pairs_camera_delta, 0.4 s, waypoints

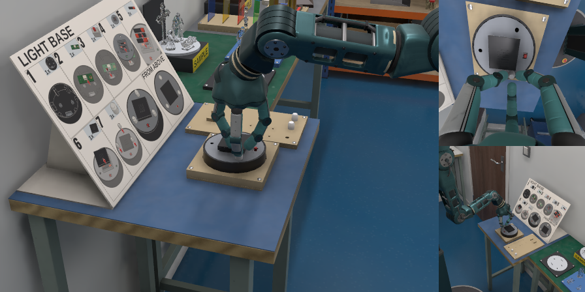R 36 -3 1046, 1 84 54, 77 34 -54, 16, tips 0 -17 153, 15 8 153, -14 8 152. Base. Camera 1424, 0 -86 -51

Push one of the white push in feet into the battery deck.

position x=+0 y=-3 z=-2 rotation rx=-2.3 ry=+0.1 rz=-0.1 grip=+1 thumb thumb_x=+0 thumb_y=+0 thumb_z=+0 index index_x=+0 index_y=+0 index_z=+0 middle middle_x=-1 middle_y=+0 middle_z=+0 | base forward=+0 left=+0 turn_left=+0.0
